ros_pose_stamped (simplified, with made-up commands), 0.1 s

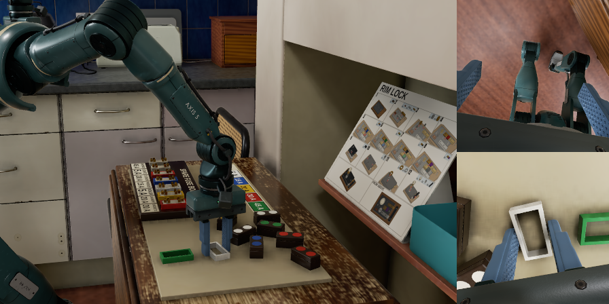R 185 -603 774, 0 0 -100, -89 46 0, 35. L 311 167 1076, 0 0 -100, 0 -100 0, 110. Base. Camera -701 -1288 1294, 77 57 -27, 60 -80 1
right_pose: {position: {x: 0.1846, y: -0.6026, z: 0.7743}, orientation: {x: 0.521, y: -0.854, z: 0.000, w: 0.001}}
right_gripper: {position: 0.0347}
left_pose: {position: {x: 0.3107, y: 0.1671, z: 1.0759}, orientation: {x: 1.000, y: 0.001, z: 0.000, w: 0.001}}
left_gripper: {position: 0.1100}
base: {forward: 0.0000, left: 0.0000, turn_left: 0.000}

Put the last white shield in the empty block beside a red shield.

right_pose: {position: {x: 0.1845, y: -0.6026, z: 0.7746}, orientation: {x: 0.521, y: -0.854, z: 0.000, w: 0.001}}
right_gripper: {position: 0.0295}
base: {forward: 0.0001, left: 0.0000, turn_left: 0.000}
